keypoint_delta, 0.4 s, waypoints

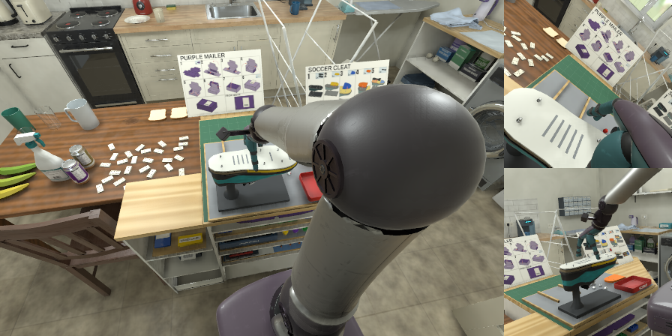R 0 518 508, 0 100 1, -20 0 98, 96, tips 15 -12 123, 24 105 125, 7 107 126, -10 40 66, -21 39 59. Base. Camera 754, 0 76 65, 100 0 0

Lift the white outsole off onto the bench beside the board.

R503521496496504506499498506t500500500i500502500m500499500r500500500l500500500 B500500501
